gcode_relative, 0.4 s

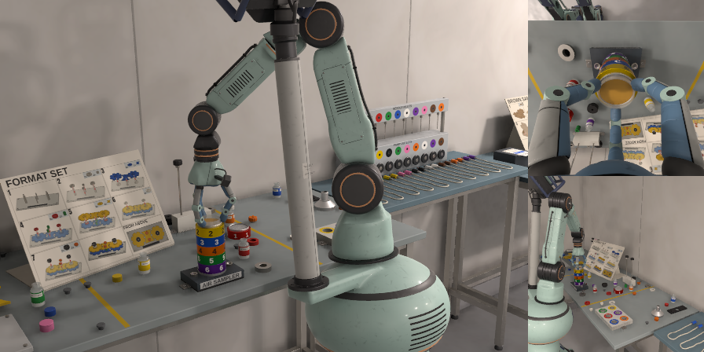R 234 254 1017, -1 0 -100, 51 86 0, 49, tips 0 -32 146, 28 16 146, -28 16 146. Base. Camera -1051 988 1539, 79 -55 -27, -58 -81 -2

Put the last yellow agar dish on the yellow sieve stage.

G91 G1 X0.3 Y0.2 Z-1.1 A0.0 B0.0 C0.0 S50.8
M100 (thumb) 0.0 -10.6 3.1
M100 (index) 13.2 7.5 3.9
M100 (middle) -12.6 7.2 3.7
